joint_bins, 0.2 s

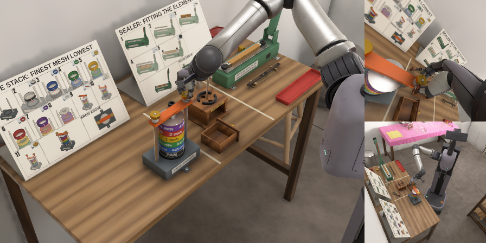R joints 139 54 30 118 70 76 -65, 477 -282 232, 0 0 -100, 56 -83 0, 24, tips 13 22 104, 19 58 105, 6 58 105, -8 34 52. Torso joints 818. Base. Camera 395 790 1054, 6 -75 -65, -100 -9 1

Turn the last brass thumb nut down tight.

118 114 135 116 147 144 157 28 128 128 128 128 127 128 128 127 128 128 128 127 128 128 128 128
